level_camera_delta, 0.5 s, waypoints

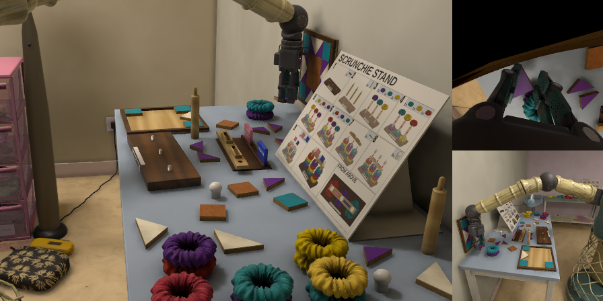R 206 406 1552, 0 100 0, -34 0 -94, 34. Base. Camera 474, 1 36 93, 100 -3 0

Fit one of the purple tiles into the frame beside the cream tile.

R394468456500507500496
